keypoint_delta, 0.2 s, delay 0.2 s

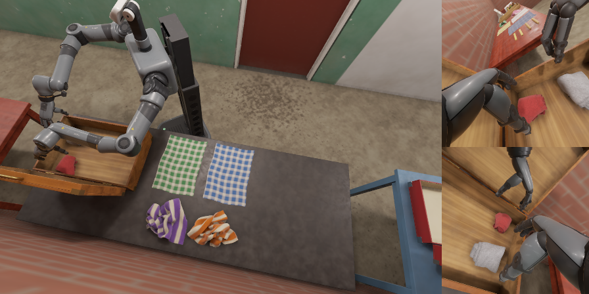R -870 1035 585, 1 100 -1, -31 -1 -95, 92, tips 17 -7 123, 29 101 125, 6 101 125, -17 101 121. L -850 1043 401, 1 100 0, 100 -1 4, 91, tips 16 7 123, 28 -100 125, 6 -101 124, -17 -101 121. Base. Camera 1999, 2 92 39, 100 -3 0

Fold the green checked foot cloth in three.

R505497502497500495500499503t500500500i500500500m500500500r500500500 L505497502494500499503498499t500500500i500500500m500500500r500500500 B416500497
